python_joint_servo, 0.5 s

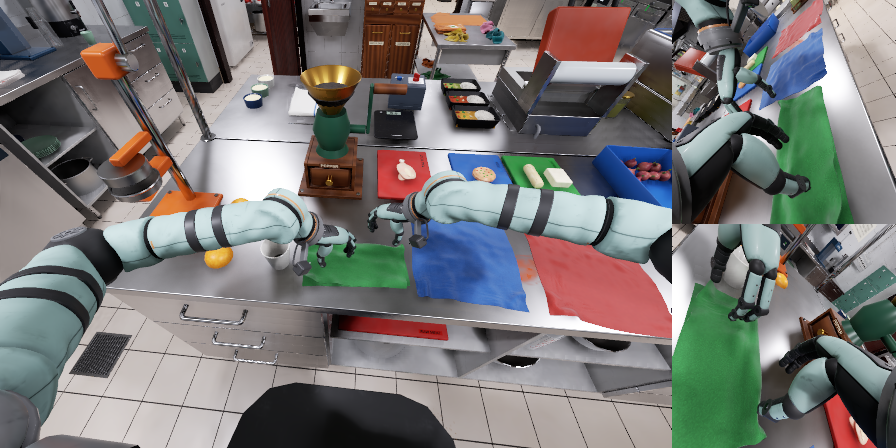R joints 73 50 -79 100 81 -48 31, 497 -66 935, 0 0 -100, 60 80 0, 50, tips 13 8 105, 18 71 105, 3 71 105. L joints 55 46 -60 115 73 -70 41, 423 43 933, -1 1 -100, -56 83 1, 50, tips 13 -9 105, 18 -71 105, 3 -71 105. Torso joints 299. Base. Head 6 46. Camera 110 8 1424, 64 7 -77, 10 -100 -1
right.servo_j([1.270, 0.876, -1.370, 1.751, 1.407, -0.839, 0.542])
right.gripper.move(0.050)
right.move_thumb(0.013, 0.008, 0.105)
right.move_index(0.018, 0.071, 0.105)
right.move_middle(0.003, 0.071, 0.105)
left.servo_j([0.962, 0.795, -1.051, 2.005, 1.278, -1.224, 0.713])
left.gripper.move(0.050)
left.move_thumb(0.013, -0.009, 0.105)
left.move_index(0.018, -0.071, 0.105)
left.move_middle(0.003, -0.071, 0.105)
torso.move(0.299)
base.move(0.000, 0.000, 0.000)
head.move(0.098, 0.799)

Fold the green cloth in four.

right.servo_j([1.277, 0.763, -1.339, 1.567, 1.796, -0.863, -0.067])
right.move_middle(0.003, 0.070, 0.105)
left.servo_j([1.005, 0.747, -1.078, 1.900, 1.461, -1.140, 0.337])
left.gripper.move(0.049)
left.move_thumb(0.013, -0.008, 0.105)
left.move_index(0.018, -0.070, 0.105)
head.move(0.100, 0.799)
